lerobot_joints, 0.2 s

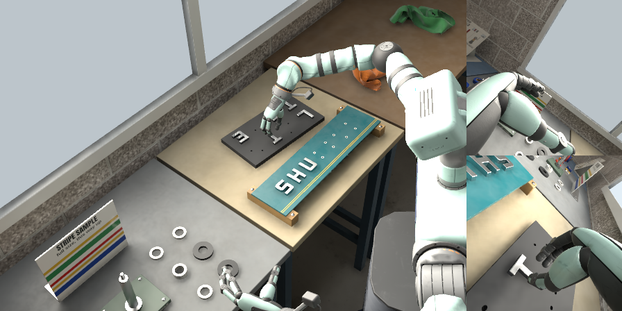R joints 63 85 -63 82 -71 62 106, 539 -391 57, 0 0 -100, 57 82 0, 20, tips 12 23 105, 18 56 105, 4 56 105. L joints -7 78 46 120 128 -46 77, 434 330 371, 28 -95 -16, -96 -28 -3, 81, tips 13 10 103, 18 -89 104, 3 -89 105. Torso joints 208. Base. Camera 265 885 1292, 22 -66 -72, -97 -24 -7
{"right_j1.pos": 63.3, "right_j2.pos": 84.6, "right_j3.pos": -63.4, "right_j4.pos": 82.0, "right_j5.pos": -70.8, "right_j6.pos": 62.1, "right_j7.pos": 106.2, "right_grip.pos": 25, "right_thumb_x.pos": 12.4, "right_thumb_y.pos": 22.9, "right_thumb_z.pos": 104.8, "right_index_x.pos": 17.9, "right_index_y.pos": 55.7, "right_index_z.pos": 105.3, "right_middle_x.pos": 3.5, "right_middle_y.pos": 55.8, "right_middle_z.pos": 105.3, "left_j1.pos": -6.7, "left_j2.pos": 77.5, "left_j3.pos": 46.0, "left_j4.pos": 120.1, "left_j5.pos": 127.8, "left_j6.pos": -46.0, "left_j7.pos": 76.7, "left_grip.pos": 100, "left_thumb_x.pos": 12.7, "left_thumb_y.pos": 10.3, "left_thumb_z.pos": 103.3, "left_index_x.pos": 17.8, "left_index_y.pos": -89.0, "left_index_z.pos": 104.3, "left_middle_x.pos": 3.4, "left_middle_y.pos": -89.5, "left_middle_z.pos": 105.3, "t1.pos": 208.3, "forward.pos": 0.0, "left.pos": 0.0, "turn_left.pos": 0.0}

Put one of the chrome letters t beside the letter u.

{"right_j1.pos": 62.7, "right_j2.pos": 84.1, "right_j3.pos": -63.5, "right_j4.pos": 81.8, "right_j5.pos": -70.7, "right_j6.pos": 61.4, "right_j7.pos": 106.0, "right_grip.pos": 25, "right_thumb_x.pos": 12.2, "right_thumb_y.pos": 23.1, "right_thumb_z.pos": 104.8, "right_index_x.pos": 18.2, "right_index_y.pos": 55.9, "right_index_z.pos": 105.2, "right_middle_x.pos": 3.5, "right_middle_y.pos": 55.7, "right_middle_z.pos": 105.3, "left_j1.pos": -6.7, "left_j2.pos": 77.5, "left_j3.pos": 46.0, "left_j4.pos": 120.1, "left_j5.pos": 127.8, "left_j6.pos": -46.0, "left_j7.pos": 76.7, "left_grip.pos": 100, "left_thumb_x.pos": 12.7, "left_thumb_y.pos": 10.2, "left_thumb_z.pos": 103.3, "left_index_x.pos": 17.8, "left_index_y.pos": -89.0, "left_index_z.pos": 104.3, "left_middle_x.pos": 3.4, "left_middle_y.pos": -89.4, "left_middle_z.pos": 105.3, "t1.pos": 208.3, "forward.pos": 0.0, "left.pos": 0.1, "turn_left.pos": 0.0}
